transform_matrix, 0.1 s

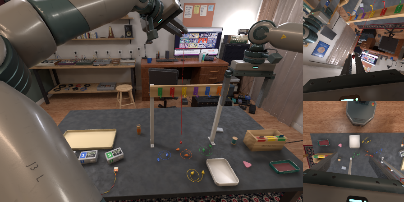R 617 -49 384, 0 0 -100, 0 100 0, 128. L 696 199 640, 74 -57 -36, 33 77 -55, 13. Camera 60 250 670, 88 10 -47, 11 -99 0
right matrix: -1.000 0.001 -0.001 0.617 0.001 1.000 -0.002 -0.049 0.001 -0.002 -1.000 0.384; gripper: 0.128
left matrix: -0.588 0.326 0.740 0.696 -0.288 0.770 -0.569 0.199 -0.756 -0.548 -0.359 0.640; gripper: 0.013

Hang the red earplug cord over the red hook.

right matrix: -1.000 0.001 -0.001 0.618 0.001 1.000 -0.002 -0.049 0.001 -0.002 -1.000 0.383
left matrix: -0.597 0.315 0.738 0.731 -0.305 0.761 -0.572 0.220 -0.742 -0.567 -0.359 0.632; gripper: 0.000
